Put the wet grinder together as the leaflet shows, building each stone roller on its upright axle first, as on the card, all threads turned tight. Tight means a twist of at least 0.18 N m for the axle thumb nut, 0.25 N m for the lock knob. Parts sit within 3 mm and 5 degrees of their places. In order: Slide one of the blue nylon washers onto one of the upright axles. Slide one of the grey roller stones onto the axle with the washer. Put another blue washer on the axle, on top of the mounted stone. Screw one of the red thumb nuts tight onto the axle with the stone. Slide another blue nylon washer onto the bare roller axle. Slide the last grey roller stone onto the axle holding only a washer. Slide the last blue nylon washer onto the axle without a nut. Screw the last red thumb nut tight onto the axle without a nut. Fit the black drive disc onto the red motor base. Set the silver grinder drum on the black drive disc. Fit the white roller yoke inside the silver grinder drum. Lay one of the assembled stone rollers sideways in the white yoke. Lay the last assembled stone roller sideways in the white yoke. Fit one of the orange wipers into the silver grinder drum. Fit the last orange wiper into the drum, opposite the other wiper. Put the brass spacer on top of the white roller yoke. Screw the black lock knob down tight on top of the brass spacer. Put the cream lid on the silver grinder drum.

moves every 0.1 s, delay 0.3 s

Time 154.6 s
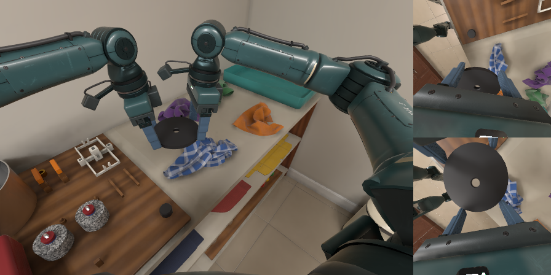C541 R493582352485599496472500596075e572544335 L467583345516599504469501595075e418529279

B499501506
B498502518
B497503533
B497503547
L506499500 B496504559
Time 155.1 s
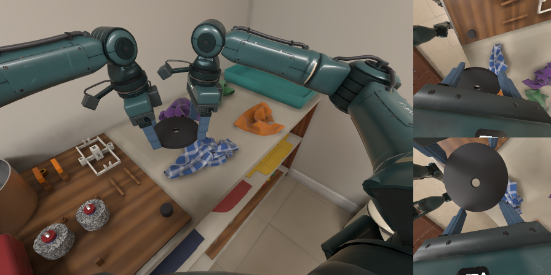C541 R493582352485599496472500596075e573544334 L467583344516599504469501595075e418529280

B494505568
B494505573
B494505574
B494505574
B494505569
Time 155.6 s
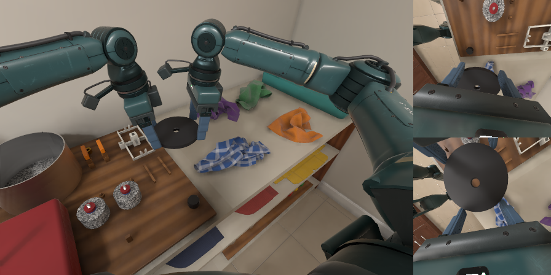C541 R493582352485599496472500596075e575544333 L467583344516599504469501595075e420529282

B495504561
B496504550
B497503537
B498502523
B499500511
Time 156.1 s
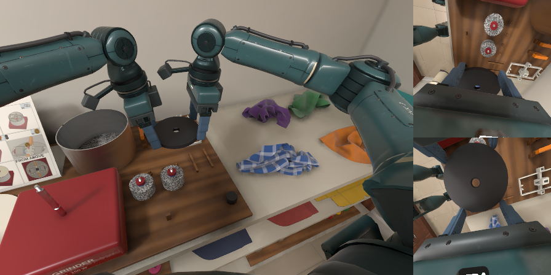C541 R493582352485599496472500596075e575544334 L467582345516599504469501595075e419529281

B501500511
B503501522
B504502538
B505503552
B505503562
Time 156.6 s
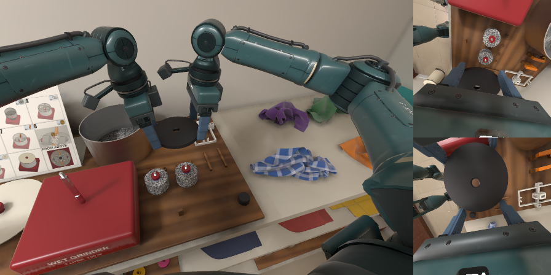C541 R493582352485599496472500596075e573544334 L467582344516599504469501595075e418529280

B506504570
B507504574
B507504575
B506504573
B506503567
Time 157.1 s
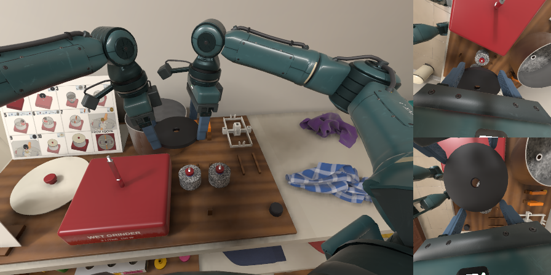C541 R493582352485599496472500596075e575544332 L467582344516599504469501595075e420529281

B505503559
B504502548
B503502534
B502501519
hold
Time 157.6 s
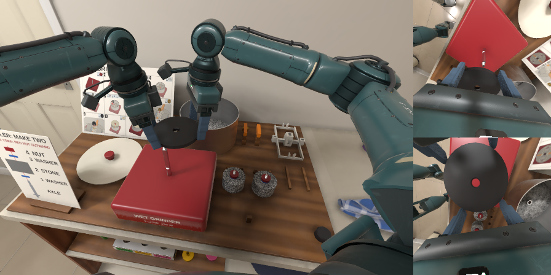C541 R493582352485599496472500596075e574544333 L467583344516599504469501595075e419529280

hold
hold
hold
hold
R495501498 L507501500
